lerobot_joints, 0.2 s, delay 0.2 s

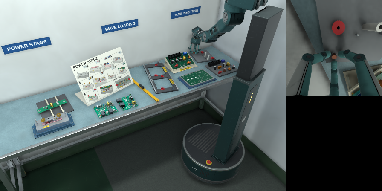R joints 33 39 43 -25 -49 -139, 531 -332 32, 0 0 -100, -45 89 0, 24, tips 0 -20 152, 18 10 152, -18 10 152. Torso joints 741. Base. Camera -585 1440 1145, 56 -55 -62, -71 -71 -1
{"j1.pos": 32.8, "j2.pos": 39.2, "j3.pos": 42.9, "j4.pos": -25.2, "j5.pos": -49.0, "j6.pos": -138.7, "grip.pos": 16, "thumb_x.pos": 0.0, "thumb_y.pos": -20.3, "thumb_z.pos": 152.4, "index_x.pos": 17.6, "index_y.pos": 10.2, "index_z.pos": 151.9, "middle_x.pos": -17.6, "middle_y.pos": 10.2, "middle_z.pos": 152.0, "t1.pos": 741.2, "forward.pos": 0.0, "left.pos": 0.0, "turn_left.pos": 0.0}

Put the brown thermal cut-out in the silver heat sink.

{"j1.pos": 32.8, "j2.pos": 39.4, "j3.pos": 42.2, "j4.pos": -25.4, "j5.pos": -48.4, "j6.pos": -138.4, "grip.pos": 13, "thumb_x.pos": 0.0, "thumb_y.pos": -16.3, "thumb_z.pos": 152.4, "index_x.pos": 15.6, "index_y.pos": 8.7, "index_z.pos": 151.9, "middle_x.pos": -15.6, "middle_y.pos": 8.7, "middle_z.pos": 152.0, "t1.pos": 741.2, "forward.pos": 0.1, "left.pos": 0.0, "turn_left.pos": 0.0}
